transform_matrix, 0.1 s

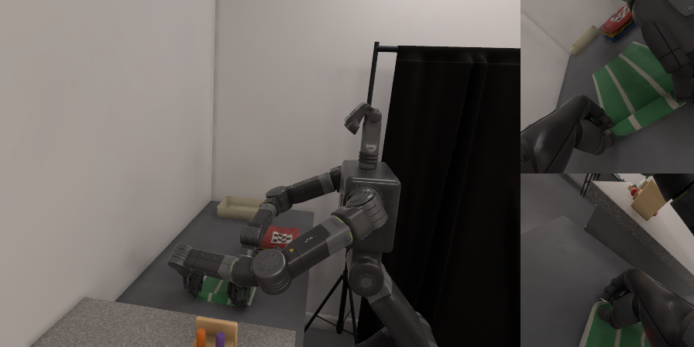R 370 202 16, 0 -1 -100, 9 100 -1, 11, tips 15 32 125, 21 59 125, 4 56 126, -13 54 122, -28 56 109. L 546 189 16, 1 -3 -100, -4 100 -3, 6, tips 15 -32 125, 21 -52 126, 4 -54 125, -12 -55 122, -28 -56 109. Base. Camera 178 1270 760, 15 -96 -26, -98 -17 6
right matrix: -0.996 0.085 0.004 0.370 0.085 0.996 -0.015 0.202 -0.005 -0.014 -1.000 0.016; gripper: 0.011; thumb: 0.015 0.032 0.125; index: 0.021 0.059 0.125; middle: 0.004 0.056 0.126; ring: -0.013 0.054 0.122; little: -0.028 0.056 0.109
left matrix: -0.999 -0.039 0.005 0.546 -0.039 0.999 -0.033 0.189 -0.004 -0.034 -0.999 0.016; gripper: 0.006; thumb: 0.015 -0.032 0.125; index: 0.021 -0.052 0.126; middle: 0.004 -0.054 0.125; ring: -0.012 -0.055 0.122; little: -0.028 -0.056 0.109
base: 0.000 0.000 0.000

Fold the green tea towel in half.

right matrix: -0.996 0.086 0.002 0.370 0.086 0.996 -0.015 0.198 -0.003 -0.015 -1.000 0.012; gripper: 0.000; thumb: 0.015 0.038 0.125; index: 0.021 0.055 0.125; middle: 0.004 0.050 0.126; ring: -0.013 0.048 0.122; little: -0.028 0.050 0.109
left matrix: -0.999 -0.038 0.004 0.546 -0.038 0.999 -0.031 0.187 -0.003 -0.031 -1.000 0.013; gripper: 0.000; thumb: 0.015 -0.039 0.124; index: 0.021 -0.047 0.125; middle: 0.004 -0.051 0.125; ring: -0.012 -0.050 0.122; little: -0.028 -0.051 0.109
base: 0.000 0.000 -0.001
